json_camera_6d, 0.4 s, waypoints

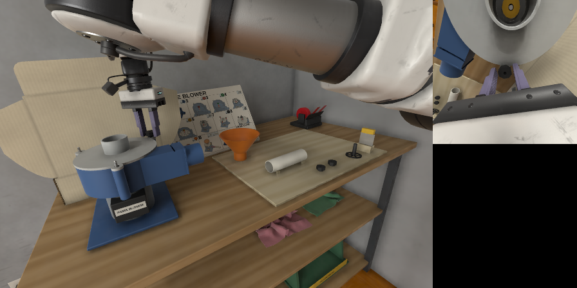R -192 -35 571, 9 93 36, -95 -2 31, 34. Base. Camera 362, -9 -93 -36
{"arm": {"position": [-0.192, -0.035, 0.571], "rotation": [-0.298, 0.367, -0.881, -0.950, -0.024, 0.311], "gripper": 0.034}, "base": [0.000, 0.000, 0.000]}

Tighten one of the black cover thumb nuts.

{"arm": {"position": [-0.192, -0.035, 0.571], "rotation": [-0.299, 0.366, -0.881, -0.950, -0.024, 0.313], "gripper": 0.000}, "base": [0.000, 0.000, 0.000]}
